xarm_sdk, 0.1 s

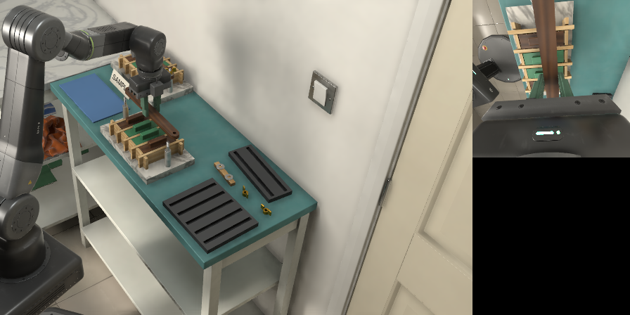R 570 -5 140, 1 0 -100, 96 -27 1, 27. Base. Camera -471 -981 1234, 63 40 -66, 59 -80 7
arm.set_servo_cartesian([569.8, -4.9, 139.6, 179.7, 0.0, 74.1])
arm.set_gripper_position(208)
base.move(0.0, 0.0, 0.0)

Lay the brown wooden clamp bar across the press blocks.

arm.set_servo_cartesian([556.5, 0.9, 134.7, 180.0, 0.0, 73.6])
arm.set_gripper_position(123)
base.move(0.1, 0.1, 0.0)
